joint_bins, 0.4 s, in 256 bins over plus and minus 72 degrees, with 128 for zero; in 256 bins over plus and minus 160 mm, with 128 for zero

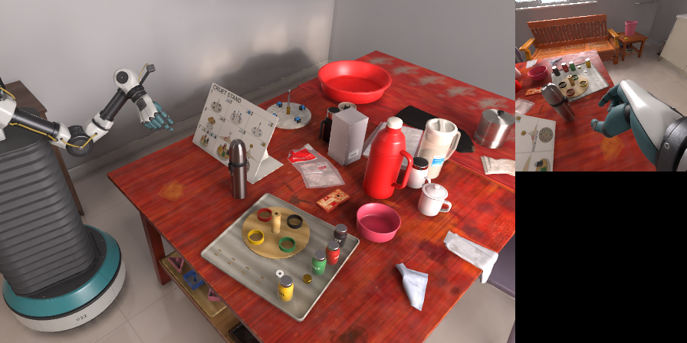R joints 41 2 92 -48 -104 102, 551 -385 319, 58 -25 -78, -40 -92 0, 18, tips 15 24 124, 15 70 126, 7 43 74, -10 40 66, -22 39 60. Torso joints 341. Base. Camera 153 -1597 1124, 42 65 -64, 84 -54 0

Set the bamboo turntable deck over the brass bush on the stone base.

128 128 128 128 128 128 47 128 128 128 128 128 128 128 128 128 128 128 128 128 128 128 128 122 72 133
